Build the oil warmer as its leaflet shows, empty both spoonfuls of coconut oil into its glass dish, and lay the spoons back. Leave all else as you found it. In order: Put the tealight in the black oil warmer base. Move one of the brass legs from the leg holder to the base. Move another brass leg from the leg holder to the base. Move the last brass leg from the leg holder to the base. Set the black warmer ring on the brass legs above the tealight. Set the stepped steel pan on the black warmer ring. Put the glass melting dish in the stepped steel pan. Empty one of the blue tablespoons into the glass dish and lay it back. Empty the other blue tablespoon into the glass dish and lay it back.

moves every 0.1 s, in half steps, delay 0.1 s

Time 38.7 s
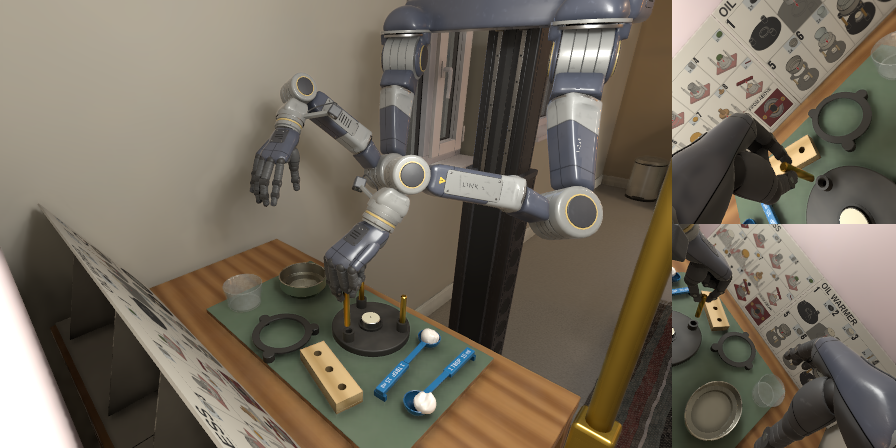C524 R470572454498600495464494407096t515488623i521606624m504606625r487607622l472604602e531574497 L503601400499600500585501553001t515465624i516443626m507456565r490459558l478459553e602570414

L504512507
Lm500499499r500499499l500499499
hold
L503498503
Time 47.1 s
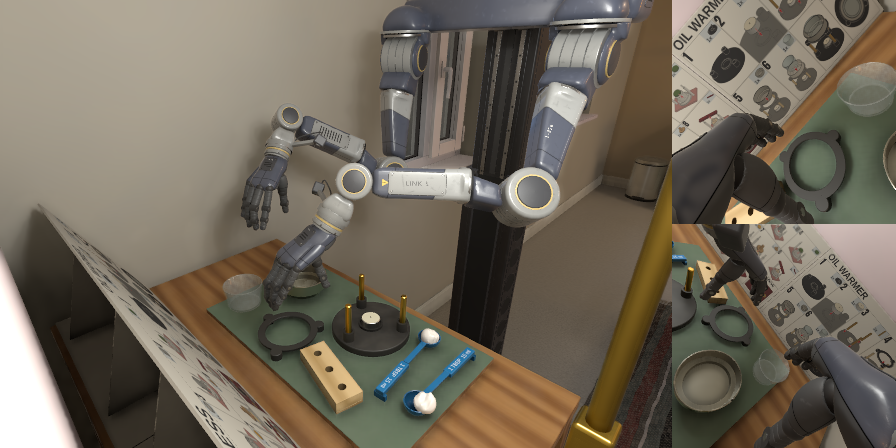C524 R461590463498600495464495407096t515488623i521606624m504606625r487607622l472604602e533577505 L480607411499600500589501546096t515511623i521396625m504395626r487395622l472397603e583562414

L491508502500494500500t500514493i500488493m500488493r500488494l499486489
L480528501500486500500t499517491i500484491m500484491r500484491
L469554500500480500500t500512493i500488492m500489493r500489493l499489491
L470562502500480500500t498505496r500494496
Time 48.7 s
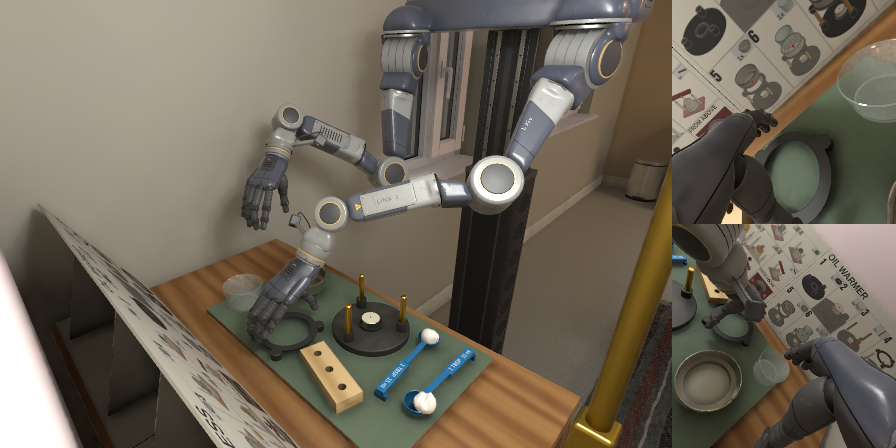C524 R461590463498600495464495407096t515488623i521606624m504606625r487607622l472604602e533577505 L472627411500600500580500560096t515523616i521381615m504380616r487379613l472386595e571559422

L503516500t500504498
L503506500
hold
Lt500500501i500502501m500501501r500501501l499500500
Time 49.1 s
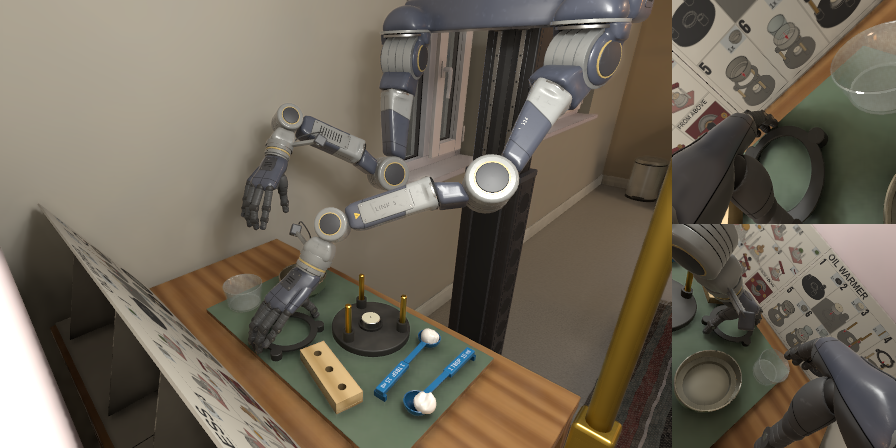C524 R461590463498600495464495407096t515488623i521606624m504606625r487607622l472604602e533577505 L472631411500600500580500560096t515525615i521381616m504380617r487379613l472386595e570559424

Lt500493505i500510506m500510506r500510506l500509507
Lt500488507i500512508m500513508r500513508l500510508
Lt500489506i500512507m500513507r500513507
Lt500497502i500500499m500507503r500505503
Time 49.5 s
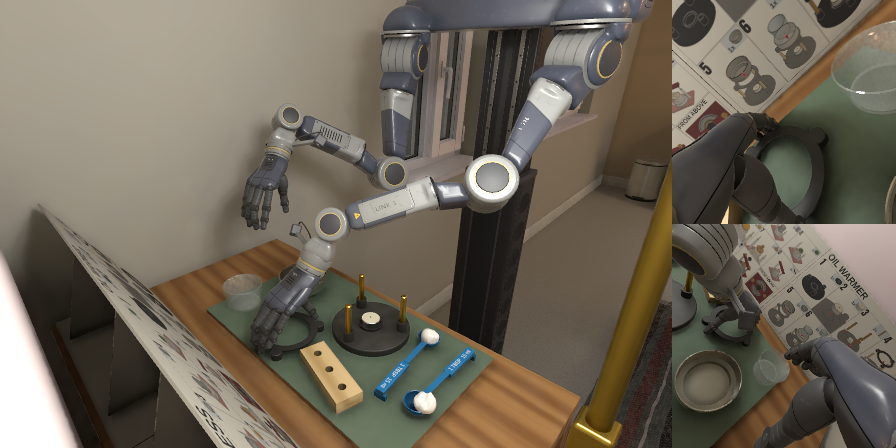C524 R461589463498600495464495407096t515488623i521606624m504606625r487607622l472604602e533577505 L472631411499600499580501560096t515521619i521387621m504385621r487387618l472394601e570559424

L507504502t500503497i500499498m500508502r500499500
Lt500485505i500508503m500503500r500501500l500502501
Lt500477507i500512504m500505500r500503501
Lt500480507i500509503m500504500l500501501
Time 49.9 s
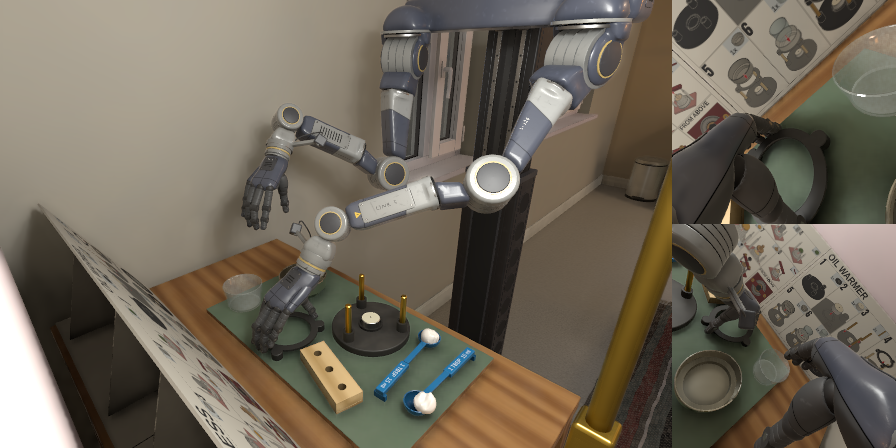C524 R461590463498600495464495407096t515488623i521606624m504606625r487607622l472604602e533577505 L472630411499600499580502560096t515521619i521389622m504389624r487391621l472397603e570559424

Lr500502500
Lt501480506r500502500
Lt501478507i499509504m500503501
Lt501477507r501500500
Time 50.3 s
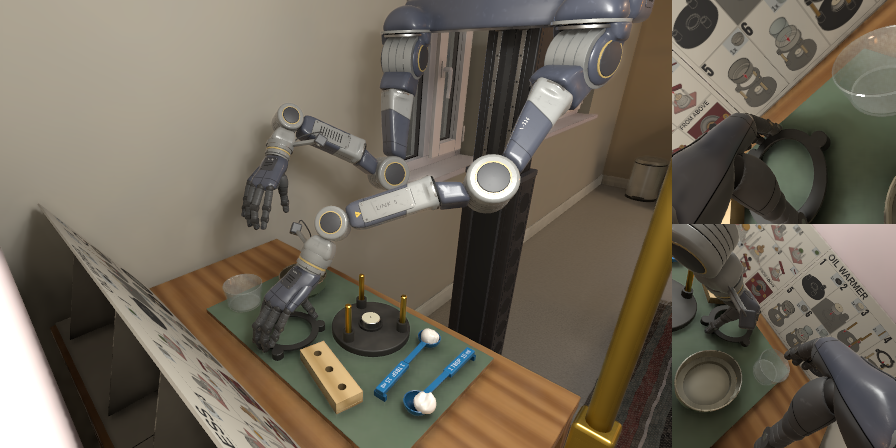C524 R461589463498600495464495407096t515488623i521606624m504606625r487607622l472604602e533577505 L472630411499600500580501560096t514521620i521390622m504390623r487392621l472398604e570559423

Lt501476507i499511504m500504501
L506500500
L503494500t500475506i500513504m500506501r500503501
L503486500
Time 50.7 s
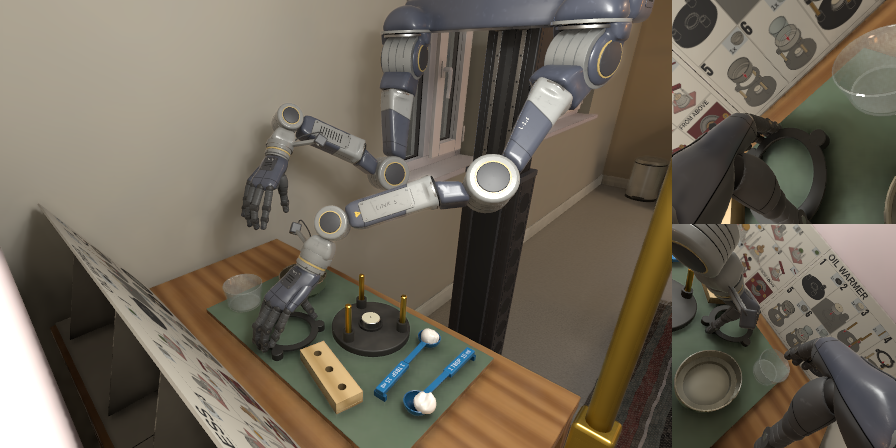C524 R461590463498600495464495407096t515488623i521606624m504606625r487607622l472604602e533577505 L472630411500600500580500560096t515519620i521389622m504389624r487391620l472398604e570559423

L503478500
L504478502t500478505i499512504m501507501r501504501
L506484500t500486503r500504501
L504486499t500488501i499511502m500509501l500504502
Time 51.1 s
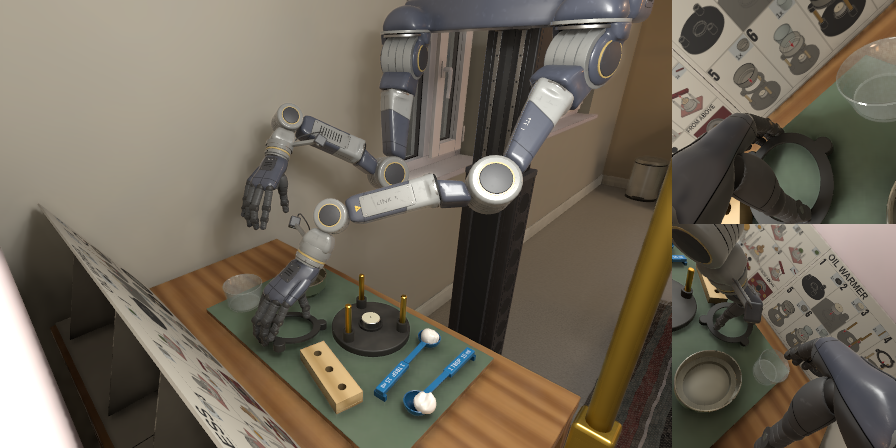C524 R461589463498600495464495407096t515488623i521606624m504606625r487607622l472604602e533577505 L472626411500600500580500560088t515500626i521398625m504395624r487394621l472398604e571559422

L503492500t500514498i500495499m500500501r499500500l500499499
Lr500499500
Lt500516497
hold
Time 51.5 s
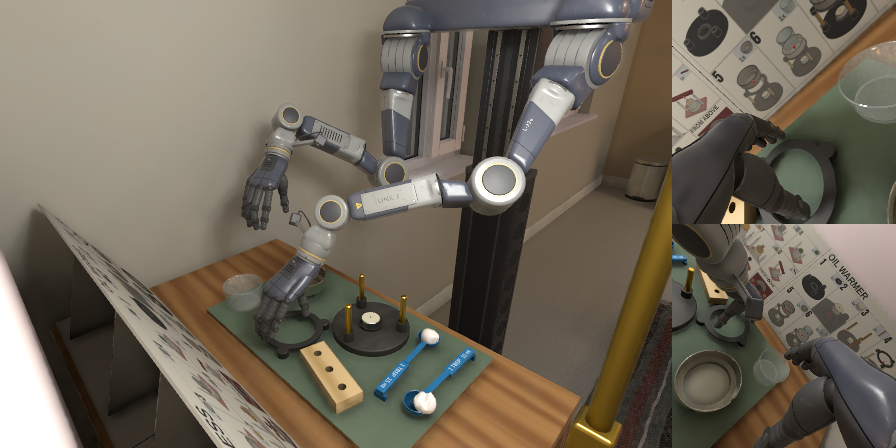C524 R461589463498600495464495407096t515488623i521606624m504606625r487607622l472604602e533577505 L472625411500600500580500560092t515505625i521398625m504397626r487396622l472399604e572559422

Ll501502501
hold
Lt500501500i501498500m500499500r500515501l501505503
Lt500501500i502497499m501498500r501544491l501524505
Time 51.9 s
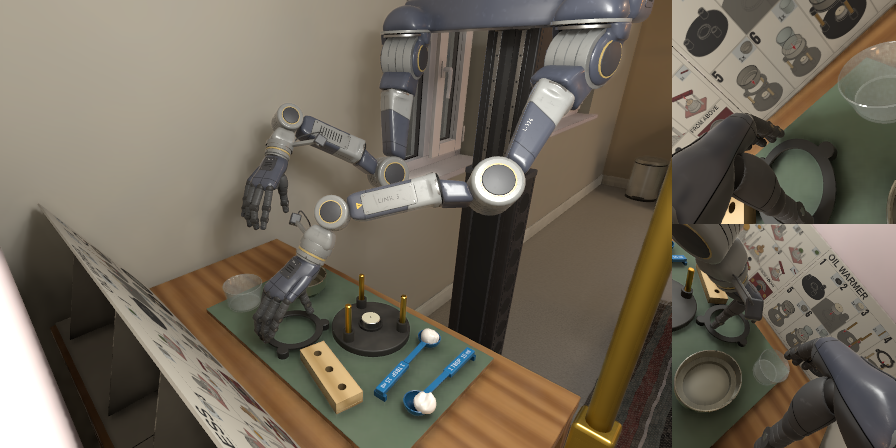C524 R461589463498600495464495407096t515488623i521606624m504606625r487607622l472604602e533577505 L472625411500600500580500560096t515510624i521397625m504396626r487396622l473399604e572559422

Lt500502499i503497499m502498499r502561462l506555489
Lm502499500r502544446l506556461
Lr501518461l503532455
Ll501506469
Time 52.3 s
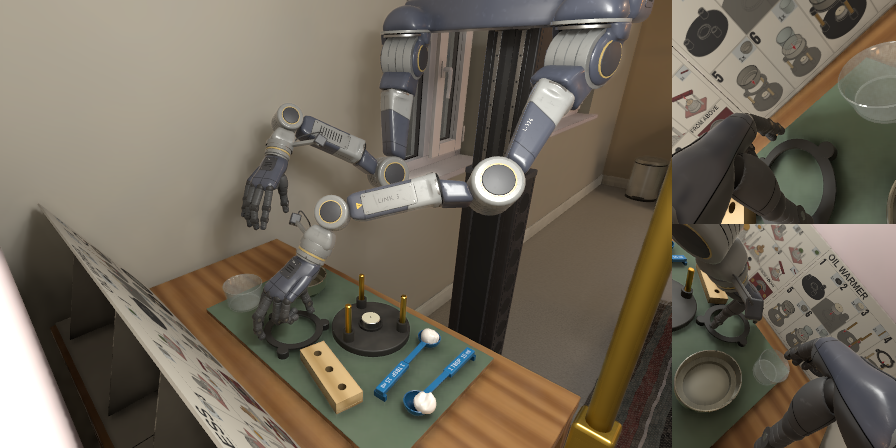C524 R461590463498600495464495407096t515488623i521606624m504606625r487607622l472604602e533577505 L472625411500600500580500560096t515512623i524394624m506394625r489460577l478461580e572559422

Lr501500498l500498490
Lr501500498l501500496
Lr500499495l501500498
Lt500491502i500506501m500503500
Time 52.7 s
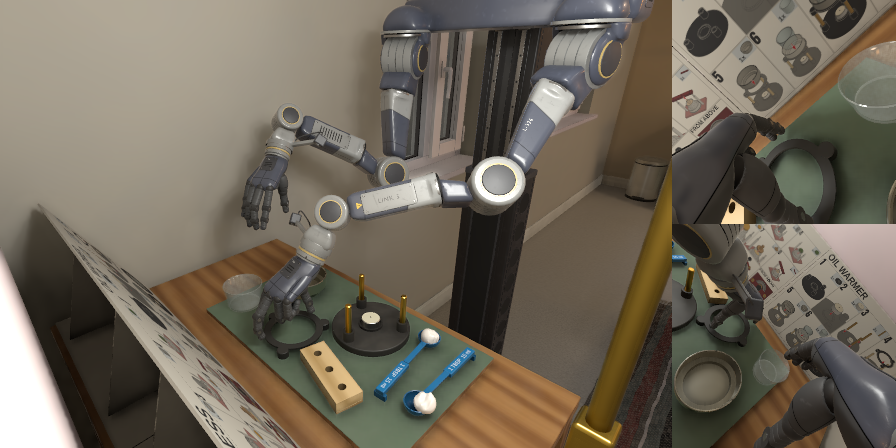C524 R461590463498600495464495407096t515488623i521606624m504606625r487607622l472604602e533577505 L472625411500600500580500560096t515512623i524394624m506394626r490460569l479461561e572559422

L506498500501498502500t500482502i500515501m500511500r500500498
L507498499503496503500i500514501m500511500
L507498499504496505500t500488500i500512500m500511500
L507496499504496505500t500489500i500512500m500512500
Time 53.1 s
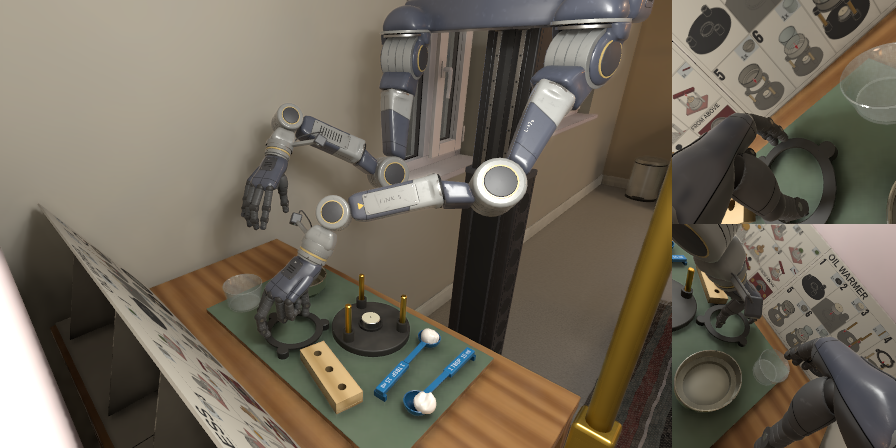C524 R461590463498600495464495407096t515488623i521606624m504606625r487607622l472604602e533577505 L473625411498600501578501562074t515496625i524409626m506405626r490460566l479461560e573560422

L508498501505496503500t500493500i500511500m500512500
L508498501505496503500t500493500i500505500m500512500
L507496499504496505500i500503500m500505500
L507498499504496505500t500501500m500500499
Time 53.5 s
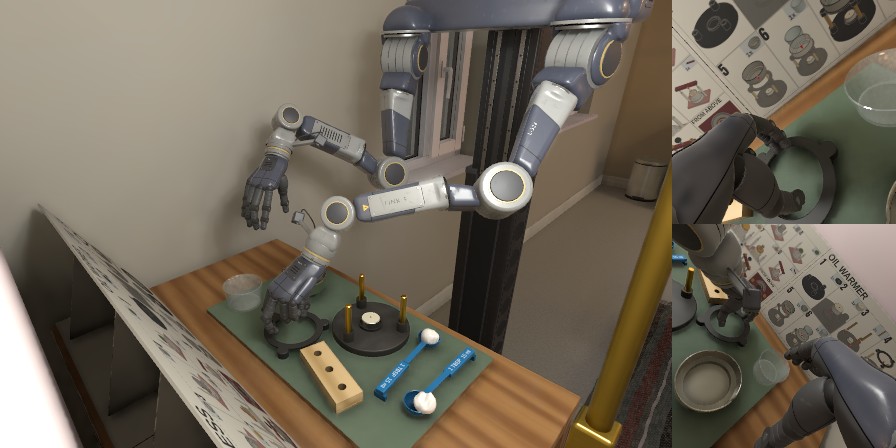C524 R461590463498600495464495407096t515488623i521606624m504606625r487607622l472604602e533577505 L474624411495600505577501564052t515486625i524420626m506419626r490460566l479461560e575561421

L508498501504496505500t501495499i500505499m500502499r500500499l500500499
L508498501504496505500t500499500i500501500m500502500
L507498499504496505500t500493500i500503500m500505500r500500498l500500499
L507498499504496505500t500501500i500498500m500501500r500500501l500500501
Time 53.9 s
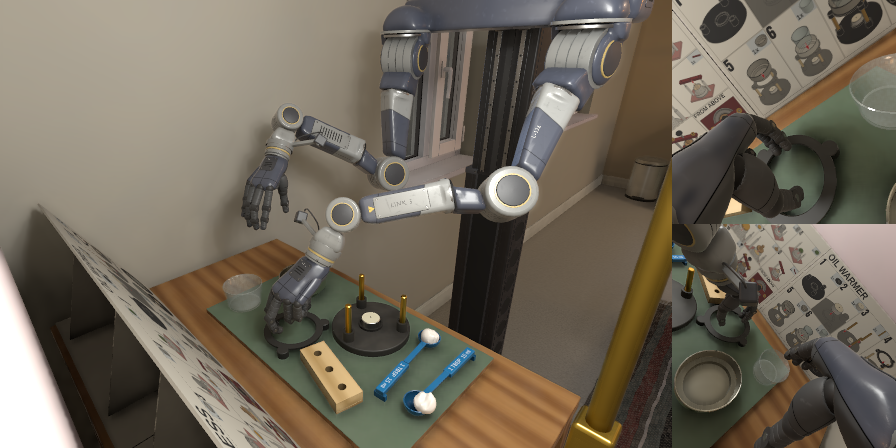C524 R461590463498600495464495407096t515488623i521606624m504606625r487607622l472604602e533577505 L475624411492599507575501567046t515484624i524423625m506421625r490460566l479461559e578563421

L507498499505496503500r500500501l500500501
L507496499505498503500i500498500
L506496500
hold
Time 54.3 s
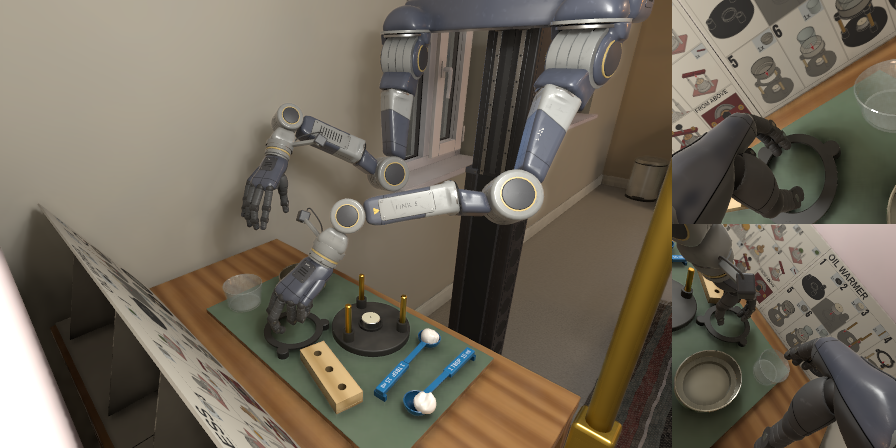C524 R461590463498600495464495407096t515488623i521606624m504606625r487607622l472604602e533577505 L476624411489599510573501568047t515484624i524422625m506422625r490460566l479461560e580565421

hold
L501512502t500501500i500499500m500499500
L501524502
L503526500
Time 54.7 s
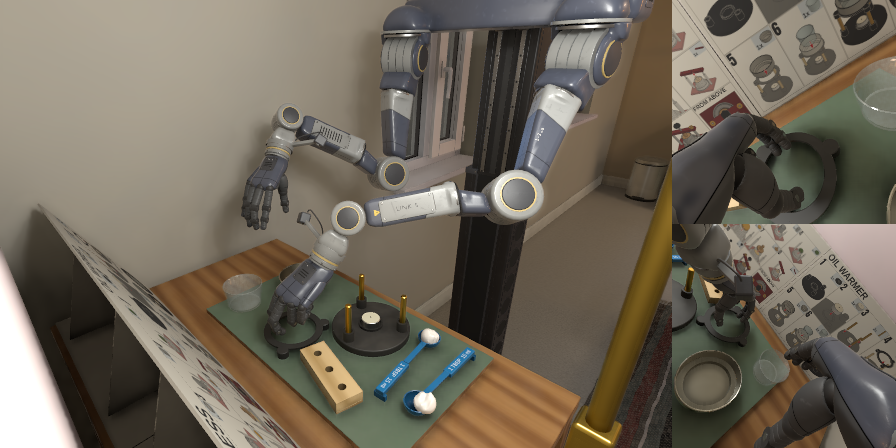C524 R461589463498600495464495407096t515488623i521606624m504606625r487607622l472604602e533577505 L476626411489599511573501568048t515485624i524421625m506421625r490460566l479461560e580565421

L503524500t500504500i500496500m500496500
L504514502t500513500i500488500m500488500
L504506502t500515500i500486500m500483500
Lt500514500m500482500
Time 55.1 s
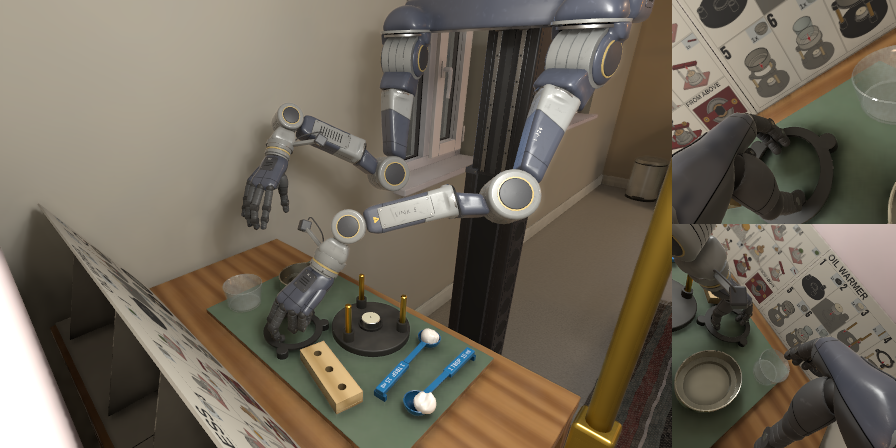C524 R462589463498600495464494407096t515488623i521606624m504606625r487607622l472604602e533577505 L476629411488599510573501568056t515487624i524415626m506418625r490460566l479461560e579565422

Lt500518499i500490499m500482500
Lt500522499i500489499m500482500
Lt500525498i501489499m499481500
Lt500528497i501488499m499480500
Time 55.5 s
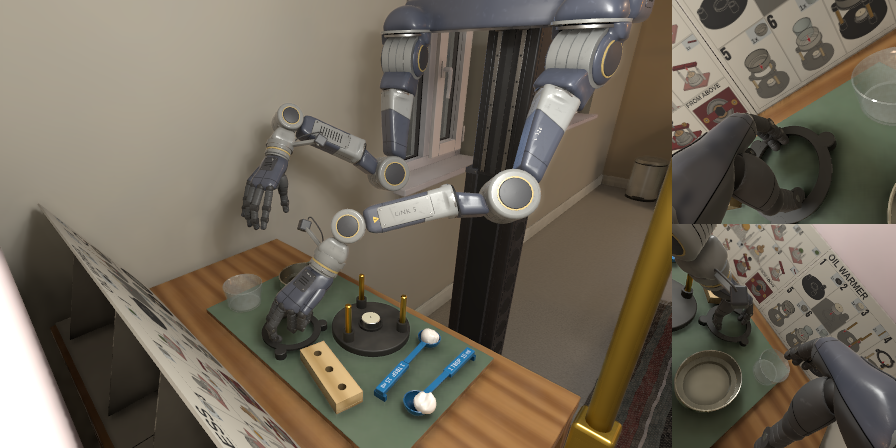C524 R461589463498600495464495407096t515488623i521606624m504606625r487607622l472604602e533577505 L475629411488599510573502568057t515485625i523412626m507413625r490460566l479461560e579565422

Lt500532495i501487498m499479499
Lt500535494i501487498m499479498
Lt500538493i501486497m499478498
Lt500541491i502485497m498476498
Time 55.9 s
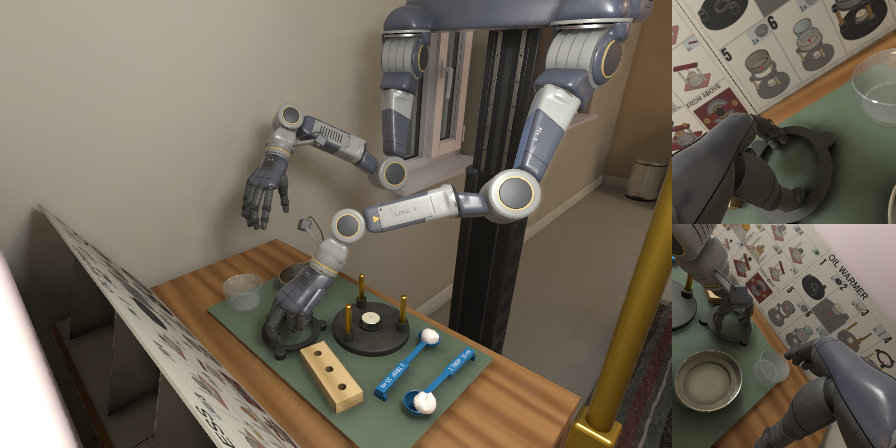C524 R461589463498600495464495407096t515488623i521606624m504606625r487607622l472604602e533577505 L475629411488599510573502568058t515485626i523411626m507412625r490460566l479461560e579565422

Lt500544490i502484497
Lt501544489i502482497m498474497
Lt501543489i503481496m498473496
Lt502542489i503480495m498471496
Lt502541489i503479495m498470496
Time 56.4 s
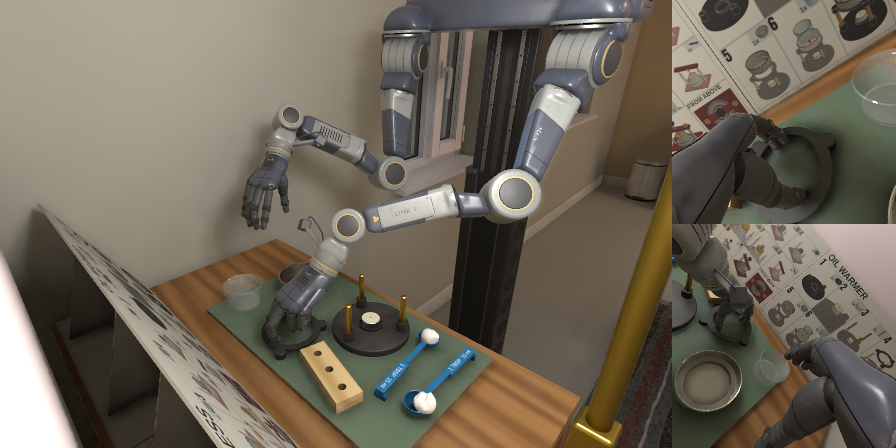C524 R461589463498600495464495407096t515488623i521606624m504606625r487607622l472604602e533577505 L475629411488599510573503568059t515486627i523411626m507412625r490460566l479461560e579565422

Lt502539490i503478495m497469495
L506502500t503538491i503478495m497469495
L506494500t503537492i503477495m497468495
L504488499t503536493m497469495
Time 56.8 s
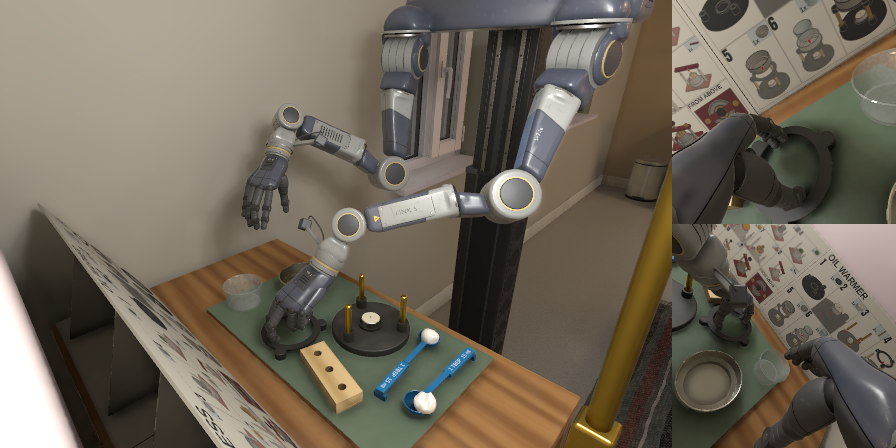C524 R461589463498600495464495407096t515488623i521606624m504606625r487607622l472604602e533577505 L476628411488599510573502568060t516484626i523408625m507409625r490460566l479461560e579565422

L503478500t503535493i503478494
L501474502t503535494m497470494
L503476503t503534494i504480494
Lt503534495
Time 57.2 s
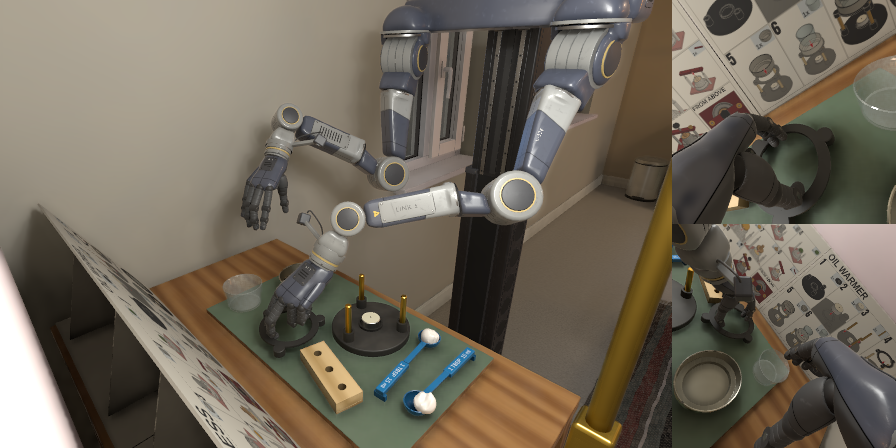C524 R461589463498600495464495407096t515488623i521606624m504606625r487607622l472604602e533577505 L476625411489599510573501568060t518479625i523404625m507405626r490460566l479461560e580565421

L503494500t504534496
Lt504535496i504484495
Li503486496m496475494
Lt502536497m496476494
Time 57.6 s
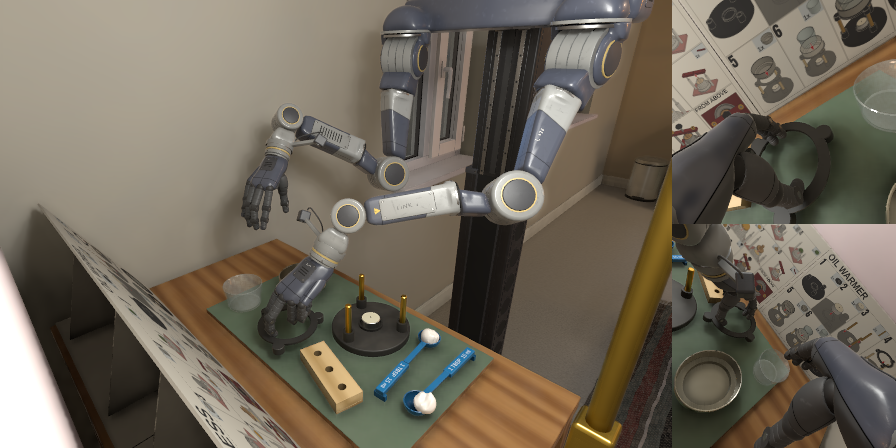C524 R461590463498600495464495407096t515488623i521606624m504606625r487607622l472604602e533577505 L476624411489599511573501568060t520477623i524401624m507403626r490460566l479461560e580565421

Li503488496m496477494
L503492500i503489497
L503482500t501536497i503489497m496478495
L503470500t501535497i503489498m496478495
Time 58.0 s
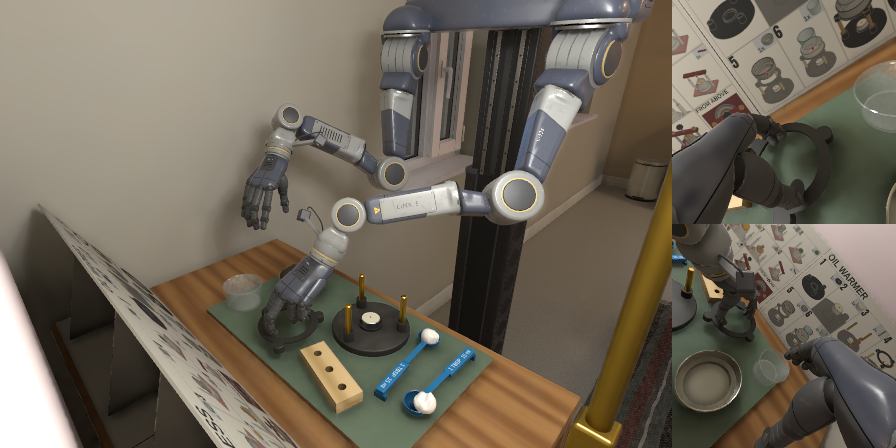C524 R461589463498600495464495407096t515488623i521606624m504606625r487607622l472604602e533577505 L476623411489599511573501568060t519478623i524402624m506403625r490460566l479461560e580565421

L503456500i503490498
L508444501498502501500t501534497i503490498m496479496
L515438503498506501500i503490497e513498481
L528440502500510500500t500534497i503491497
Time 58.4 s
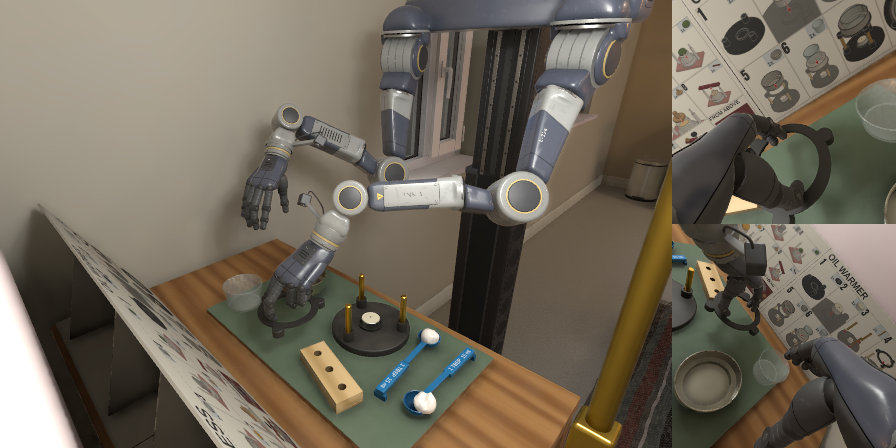C524 R461590463498600495464495407096t515488623i521606624m504606625r487607622l472604602e533577505 L477613411489599510574502567060t518479623i524403625m506404625r490460566l479461560e581565420

L541444502500516500500m496479496
L549456503500522500500t500533497i503491498
L555470503500524500500
L558484504499524498500i502492499m497479497
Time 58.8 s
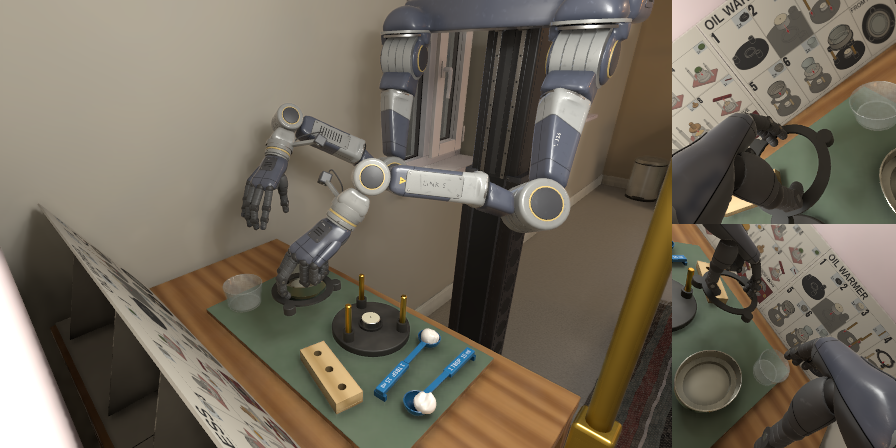C524 R461589463498600495464495407096t515488623i521606624m504606625r487607622l472604602e533578505 L486603412490599511582502557060t517480623i524404625m506405625r490460566l479461560e589567416

L556490505499524498500
L555494503500524500500
L555494503500524500500t501532497i502492498m498479497
L558492504500522500500
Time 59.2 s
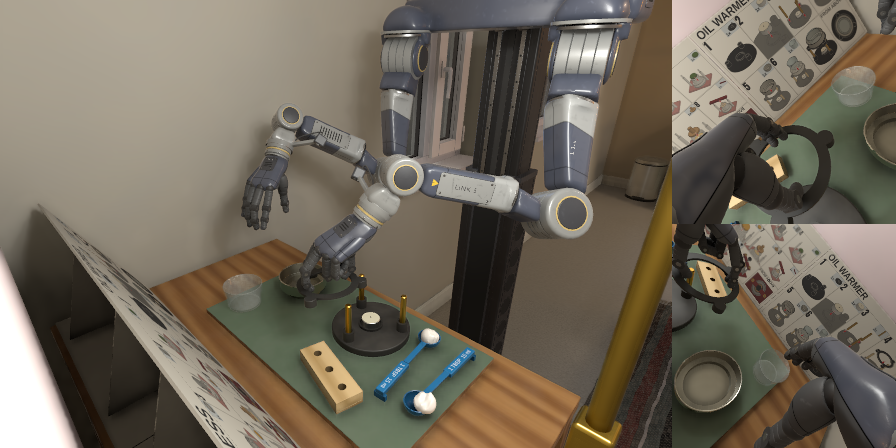C524 R461589463498600495464495407096t515488623i521606624m504606625r487607622l472604602e533577505 L498601412492599512591502541060t517480623i524405626m506405625r490460566l479461560e600572418

L558492504498524501500
L556494505497524500500e542510512
L555494503499524498500
L552494503500522500500i501491498m499478497
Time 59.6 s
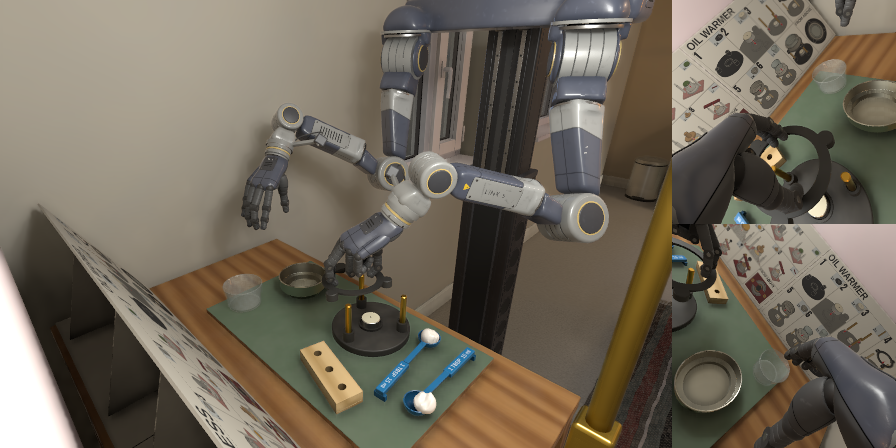C524 R461589463498600495464495407096t515488623i521606624m504606625r487607622l472604602e533577505 L510600413494599512597503524060t516481623i524406625m506406625r490460566l479461560e610575421

L546496505500520500500
L535504504500514500500
L518512503500508500500
L507514502
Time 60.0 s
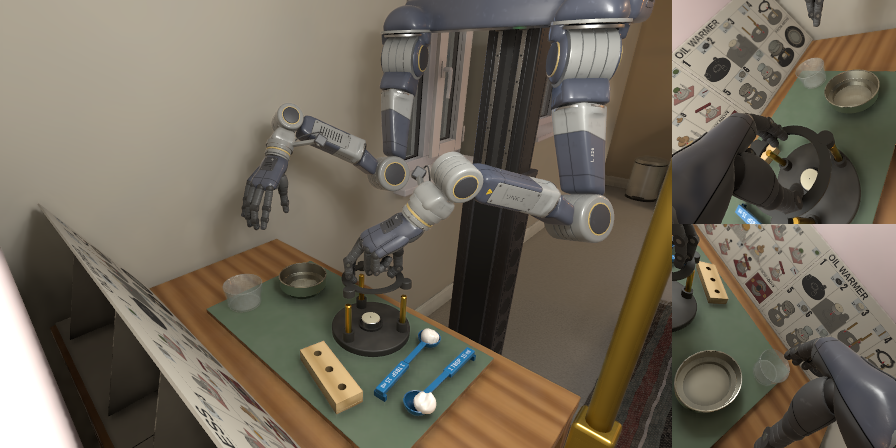C524 R461589463498600495464495407096t515488623i521606624m504606625r487607622l472604602e533577505 L519600413495599513599503512060t516481623i524406625m506406626r490460566l479461560e617577426

hold
Lm499477496
hold
Lm500477496
L501498502
L498502501503498500500i500492498
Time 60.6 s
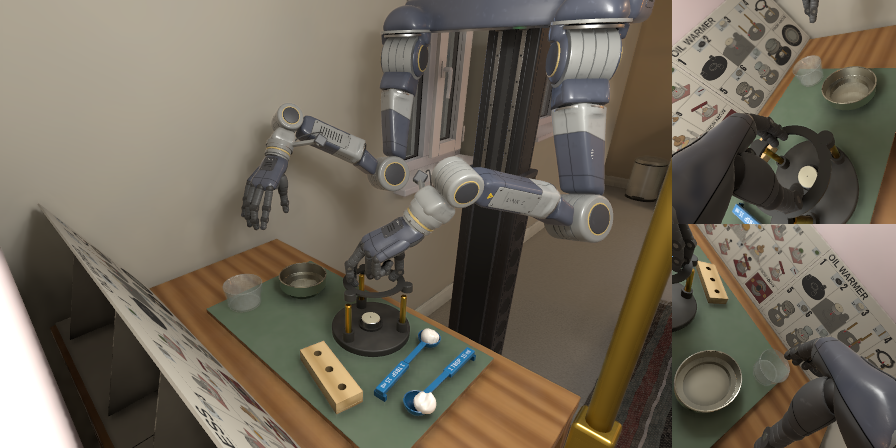C524 R461589463498600495464495407096t515488623i521606624m504606625r487607622l472604602e533577505 L519602413496599513599503511060t516481623i524406625m506406625r490460566l479461560e617578428

L498504501506498500500
L498502501506498500500
L498502501504496502500
L498502501504496502500
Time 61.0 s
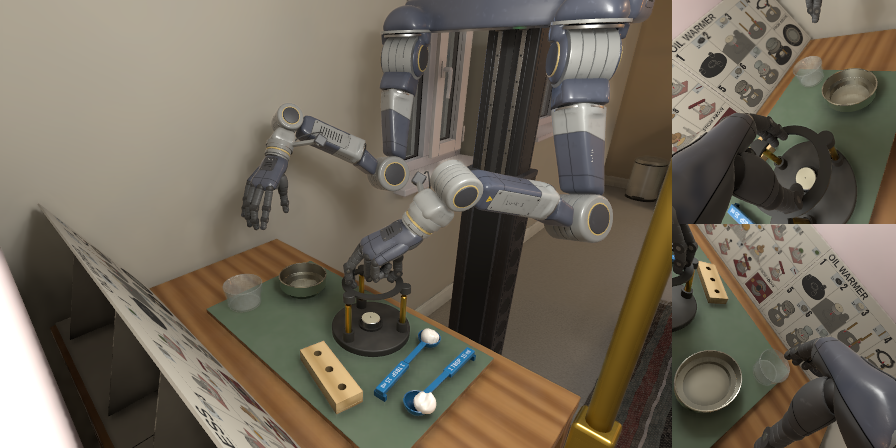C524 R461590463498600495464495407096t515488623i521606624m504606625r487607622l472604602e533577505 L518603414495599516599502513060t516481623i524405625m506406625r490460566l479461560e617578427

L500502500504498502500i499492499
L501500502
hold
hold
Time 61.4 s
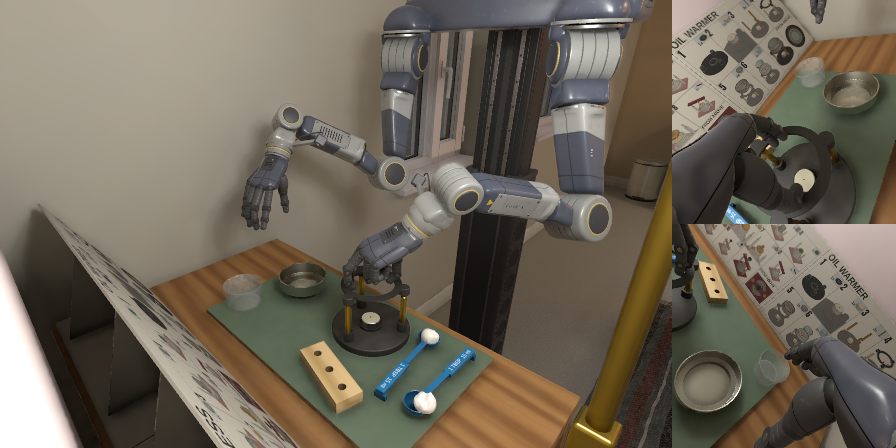C524 R461589463498600495464495407096t515488623i521606624m504606625r487607622l472604602e533577505 L518603414494598519599503514060t516481623i523405626m506406625r490460566l479461560e617578428

Lm500476496
hold
L501502502504500502500
L503508500507500502500
L503516500506500500500m500476495
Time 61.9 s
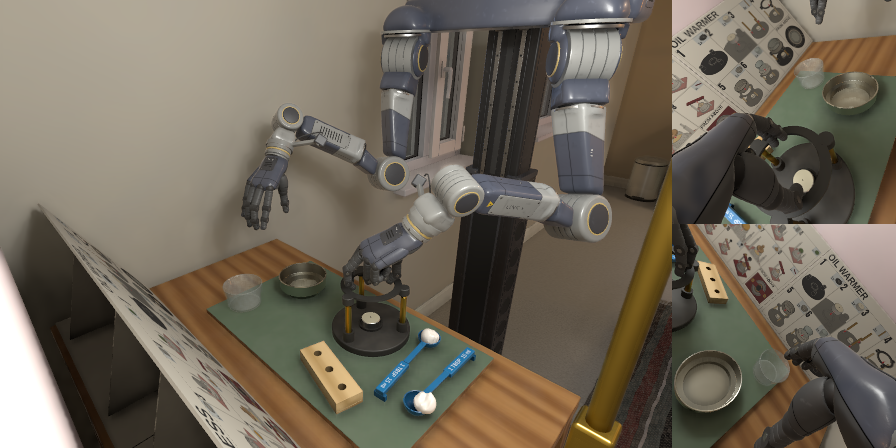C524 R461589463498600495464495407096t515488623i521606624m504606625r487607622l472604602e533577505 L518604414494598521599503514060t516481623i523405626m506406626r490460566l479461560e617578428

L501518502t500518500i500499499m500492499
L498512501t499506501i500510500m500508500
L496502501t499504501i500511500m500511500
L496500501t500506500i500512500m500511500
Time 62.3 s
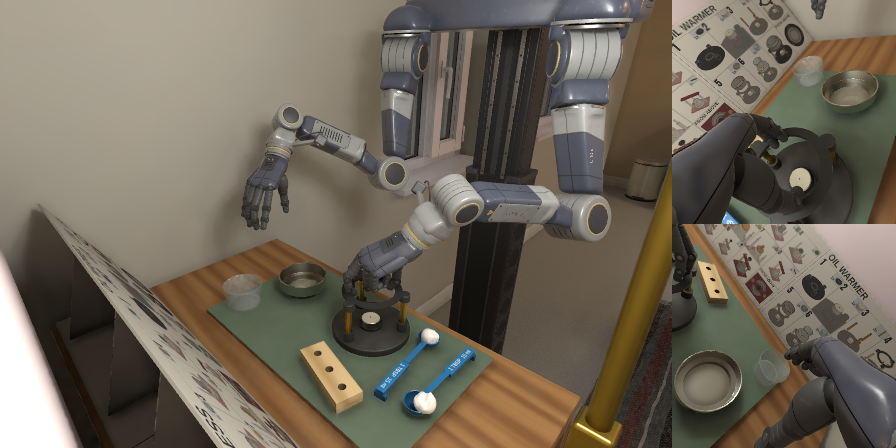C524 R461589463498600495464495407096t515488623i521606624m504606625r487607622l472604602e533577505 L517607414493597522599503514059t515485624i523411625m506411625r490460566l479461560e617578429

L494498500t500502500i500505500m500505500
L494498500t500502500i501500500
L494498500t500487499i500506500m500506499r500500498l500500498
Lt501476497i499512499m500511498r500500497l501500497
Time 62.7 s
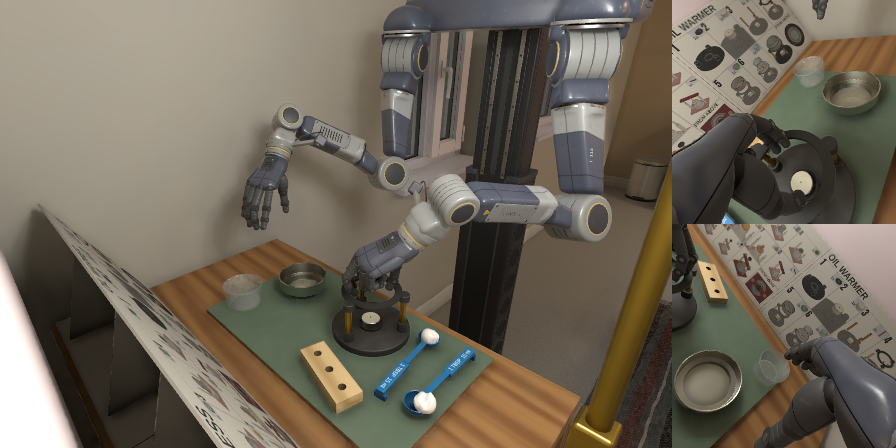C524 R461590463498600495464495407096t515488623i521606624m504606625r487607622l472604602e533577505 L516607413494597522599503514054t515488624i524418625m506418625r490460566l479461560e616578427

Lt500501500i500502500m500501500r499500500l501500500
Lr500500501
Lr500500502l500500502
Li500498500
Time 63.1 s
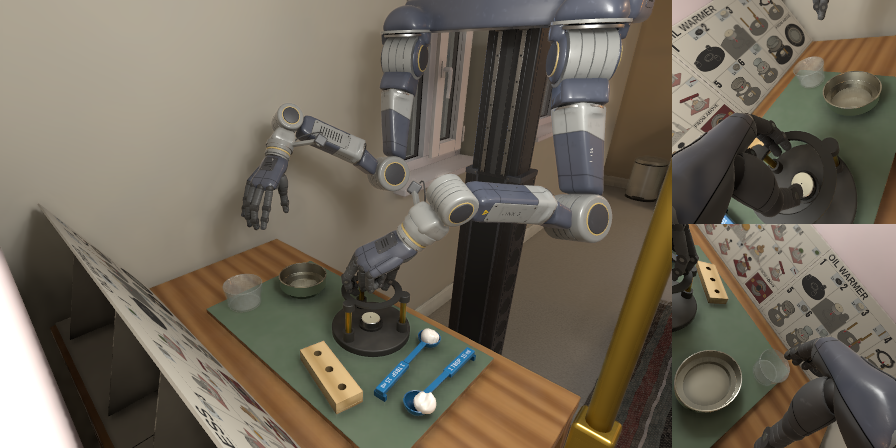C524 R461589463498600495464495407096t515488623i521606624m504606625r487607622l472604602e533577505 L515607413494597522599503514046t515483624i524422625m506422625r490460566l479461559e616578427

Lt500501500
Rt500497499i500504498m500502499
Rt500489495i500513494m500508496r500505498l500502499
Rt500482490i500517490m500516490r500511493l499507495
Rt500481487i500520485m500518487r500520487l498515488
